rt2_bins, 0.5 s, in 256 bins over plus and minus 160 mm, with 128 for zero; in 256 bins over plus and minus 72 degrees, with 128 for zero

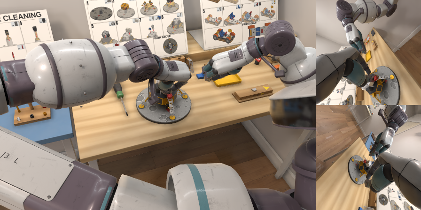R 678 28 953, 47 19 -86, -22 97 10, 0, tips 22 47 151, 25 68 152, 9 54 90. L 623 180 952, 43 4 -90, -36 92 -13, 0, tips 22 -48 151, 25 -68 152, 8 -55 90. Camera -41 280 1523, 71 -6 -70, -6 -100 3

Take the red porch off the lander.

0 128 128 128 128 128 128 236 127 113 133 126 142 132 128 128 131 129 125 126 130 128 127 235 126 144 133 125 113 132 128 128 131
